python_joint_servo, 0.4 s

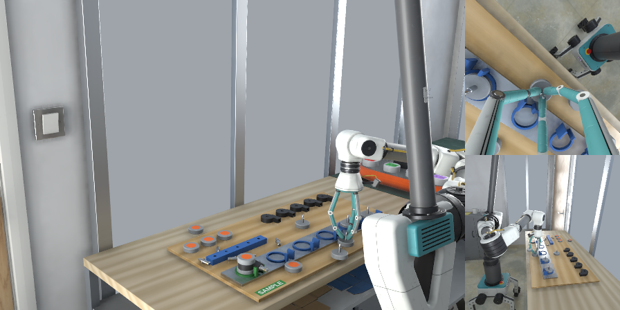R joints 102 68 -72 135 109 -100 -38, 449 -241 42, -9 8 -99, -30 95 10, 6, tips 0 -9 200, 7 4 200, -9 5 200. Torso joints 194. Base. Camera -555 967 742, 77 -58 -28, -60 -80 1
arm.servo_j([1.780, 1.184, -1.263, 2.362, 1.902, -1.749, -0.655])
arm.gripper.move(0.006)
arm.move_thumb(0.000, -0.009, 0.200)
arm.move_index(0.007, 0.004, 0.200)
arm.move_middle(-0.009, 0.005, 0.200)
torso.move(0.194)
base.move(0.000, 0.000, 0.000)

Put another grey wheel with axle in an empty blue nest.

arm.servo_j([1.853, 1.129, -1.210, 2.284, 1.995, -1.831, -0.640])
arm.gripper.move(0.000)
arm.move_thumb(0.000, 0.002, 0.195)
arm.move_index(-0.007, -0.004, 0.193)
arm.move_middle(0.005, -0.003, 0.194)
